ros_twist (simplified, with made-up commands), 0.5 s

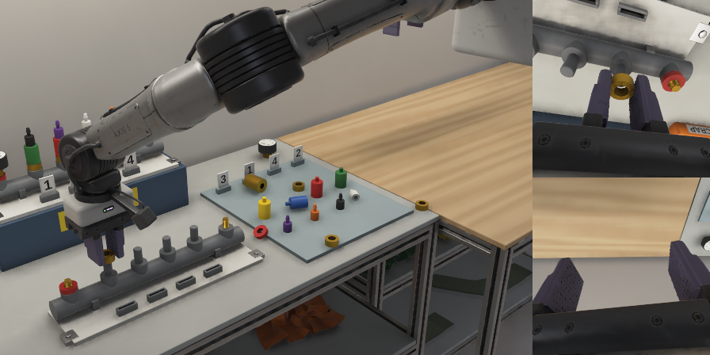R 380 -202 1057, 0 0 -100, 0 100 0, 94. L 388 648 856, 1 0 -100, 11 99 0, 23. Base. Camera -408 1152 1428, 60 -67 -44, -75 -66 -1

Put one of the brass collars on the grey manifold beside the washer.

right_twist: {linear: {x: 0.000, y: 0.000, z: 0.000}, angular: {x: 0.00, y: 0.00, z: 0.00}}
right_gripper: {position: 0.094}
left_twist: {linear: {x: 0.001, y: 0.001, z: -0.015}, angular: {x: 0.00, y: 0.00, z: 0.57}}
left_gripper: {position: 0.001}
cmd_vel: {linear: {x: 0.000, y: 0.000}, angular: {z: 0.000}}
